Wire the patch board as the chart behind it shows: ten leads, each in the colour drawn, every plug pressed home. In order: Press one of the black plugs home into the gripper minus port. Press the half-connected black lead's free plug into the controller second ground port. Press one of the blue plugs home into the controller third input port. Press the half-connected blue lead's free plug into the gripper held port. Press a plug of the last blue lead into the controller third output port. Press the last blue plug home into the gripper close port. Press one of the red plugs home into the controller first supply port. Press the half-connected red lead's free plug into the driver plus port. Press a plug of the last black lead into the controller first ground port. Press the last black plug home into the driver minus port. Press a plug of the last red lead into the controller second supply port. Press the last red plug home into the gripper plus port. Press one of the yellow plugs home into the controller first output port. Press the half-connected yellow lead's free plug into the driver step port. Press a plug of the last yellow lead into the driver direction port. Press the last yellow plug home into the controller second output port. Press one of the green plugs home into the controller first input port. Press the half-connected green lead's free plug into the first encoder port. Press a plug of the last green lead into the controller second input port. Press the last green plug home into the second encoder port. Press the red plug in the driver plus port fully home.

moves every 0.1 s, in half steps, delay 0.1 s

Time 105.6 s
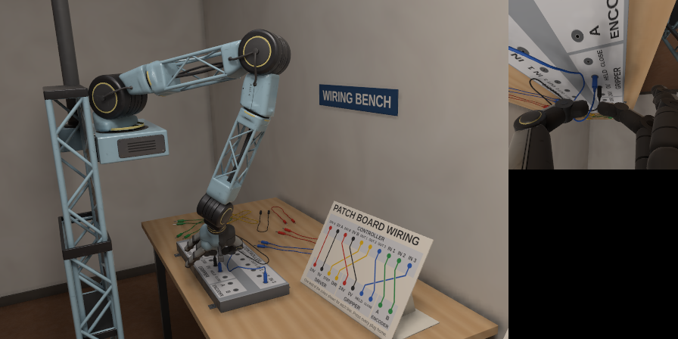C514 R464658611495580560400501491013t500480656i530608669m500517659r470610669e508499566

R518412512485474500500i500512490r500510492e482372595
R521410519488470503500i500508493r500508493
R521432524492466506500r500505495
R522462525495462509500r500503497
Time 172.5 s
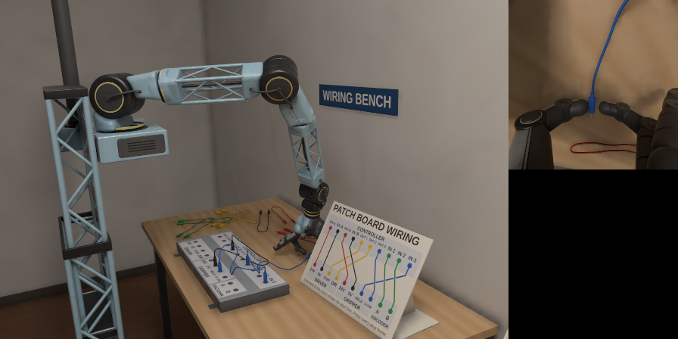C514 R545687658494598518412486545016t500479658i530623658m500519661r470622659e518518599

R500510500
R500510500
R500500500m500499499r500503497
R498498501t500501500i500500499m500496498r500502498
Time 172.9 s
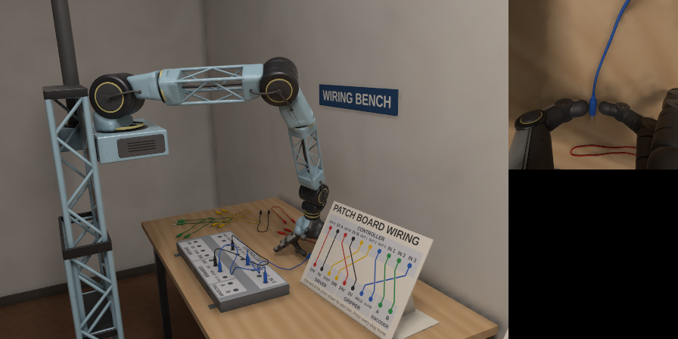C514 R545688658494598518412486545015t500480657i530623658m500519661r470622659e518520599

Rt500503499i500497502m500493497r500499501
Rt500505498i500493506m500492497r500494504
Ri500493505r500492506
Rt500504498i500494504m500496498r500492506
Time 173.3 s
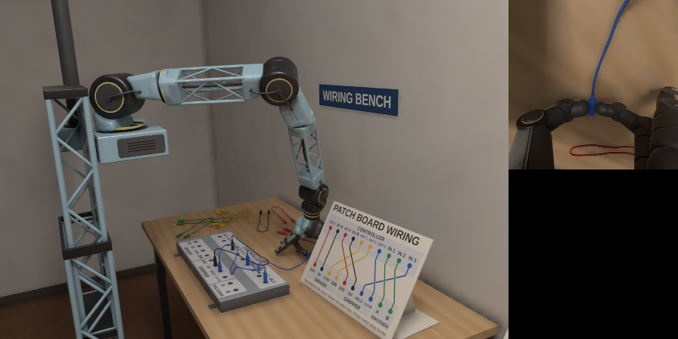C514 R545688658494598518412486545006t500483657i530615665m500512658r470616664e518519599

Rt500500501i500510492m500499501r500508493
Rt500504498i500506495m500493497r500505496
Rt500508496i500499500m500486493r500498501
Rt500509494m500485491r500492506
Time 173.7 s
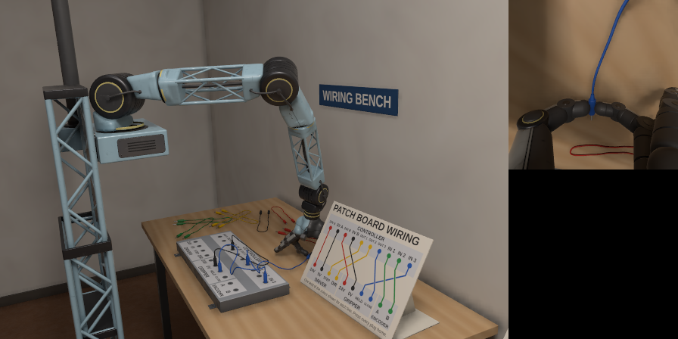C514 R544688658494598518412486545005t500483657i530618663m500512658r470619662e518519599

R500498500t500511494i500496503m500483491r500492506
R500492500i500499500r500492505
R500484500t500512494r500492505
R500470500t500512493i500501499r500492505
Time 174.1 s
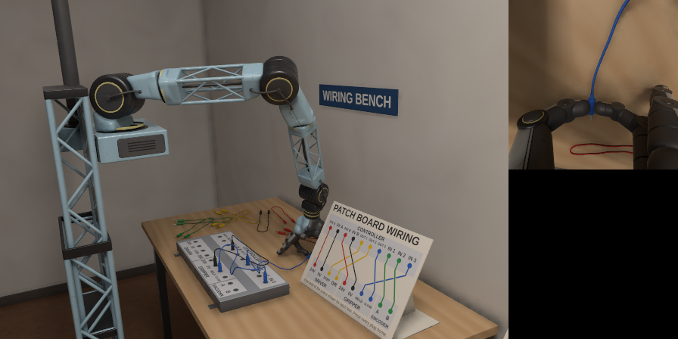C514 R545687658494598518412486545004t500483658i530607671m500511659r470609669e518519599

R500458500i500503498r500492505
R500454500r500492504
R500462500
R500478500
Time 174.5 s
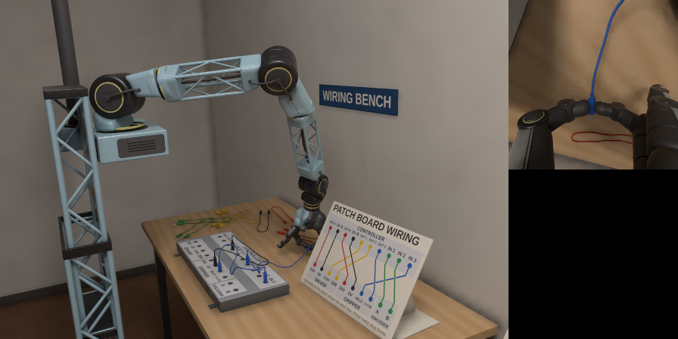C514 R544679658494598518412486545004t500483658i530605673m500511659r470599675e518512598

Ri500503498r500497501
hold
hold
R491510510
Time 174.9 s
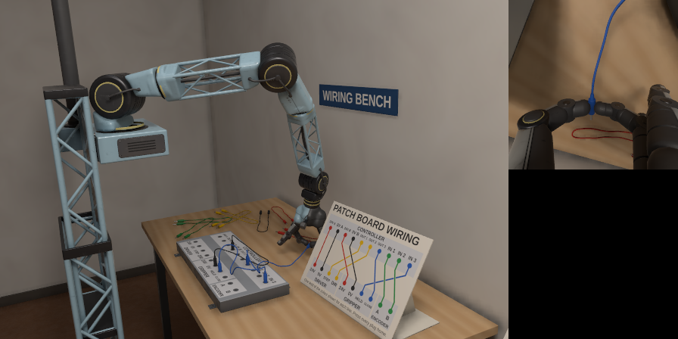C514 R545677658494598518412486545004t500483658i530605672m500511659r470595676e517509597

R484522522502500499500t500510494m500485491
R477530532m500486492
R479528531t500509494m500487492
R482520523t500509495
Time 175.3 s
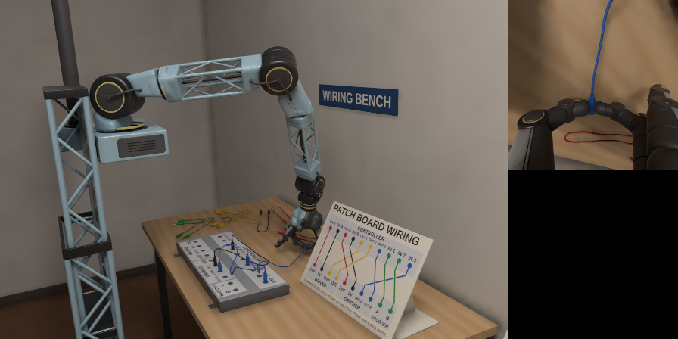C514 R541681663494598519412486545004t500483658i530605672m500511659r470595676e518512602

R489514514m500487493
R494506507m500488493
hold
Rt500508495
